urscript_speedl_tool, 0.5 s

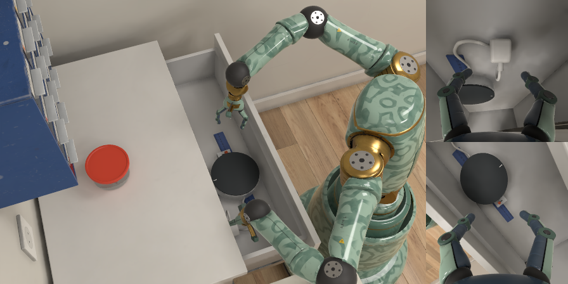R 49 1158 771, -9 96 -26, -97 -3 24, 56, tips 0 -33 96, 0 34 97. L 67 1278 522, -24 94 24, -91 -13 -39, 61, tips 0 36 96, 0 -36 96. Camera 1357, 0 85 52, 100 0 0

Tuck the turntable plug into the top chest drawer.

speedl(in_tool([0.000, 0.000, 0.000, 0.00, 0.00, 0.00]), a=5) # right
rq_move(85) # right
set_thumb([0.000, 0.000, 0.000]) # right
set_index([0.000, 0.000, 0.000]) # right
speedl(in_tool([0.030, 0.011, 0.076, -0.02, -0.17, 0.07]), a=5) # left
rq_move(117) # left
set_thumb([0.000, -0.015, 0.002]) # left
set_index([0.000, 0.027, 0.000]) # left
